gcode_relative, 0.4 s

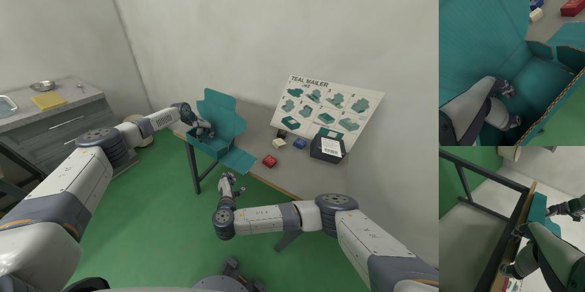R 497 -31 778, 71 -63 -31, 66 75 0, 60, tips 15 9 124, 24 85 125, 7 84 125, -10 40 67, -21 39 59. L 726 155 818, -3 1 -100, -66 75 3, 45, tips 14 -17 125, 24 -77 126, 6 -77 125, -10 -40 67, -22 -39 59. Base. Head 6 44. Camera 127 9 1342, 72 8 -69, 11 -99 0

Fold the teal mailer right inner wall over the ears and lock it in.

T1 G91 G1 X15.5 Y-10.0 Z2.9 A0.0 B-0.3 C-0.1 S60.3
T2 G91 G1 X0.0 Y0.0 Z0.0 A0.0 B0.0 C0.0 S50.3
T2 M100 (index) -1.1 1.7 -0.6
T2 M100 (middle) 0.3 0.9 -0.3
